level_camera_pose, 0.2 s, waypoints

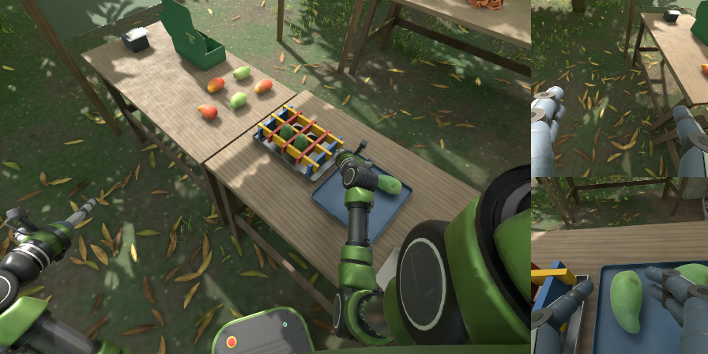R 340 746 571, 56 58 60, 74 -1 -67, 62, tips 0 -40 146, 12 38 146, -12 40 146. L -489 564 249, -48 57 66, 81 0 58, 126, tips 0 75 145, 12 -74 147, -12 -74 147. Base. Head -16 57. Camera 862, 0 84 55, 100 0 0
R585686393556558560574499433062t500500500i500500500m500500500 L378641312452557566581500558126t500500500i500500500m500500500 B500500500 E500500

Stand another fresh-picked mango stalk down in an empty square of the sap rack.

R587689391559558556569500428062 B500501499 E503500
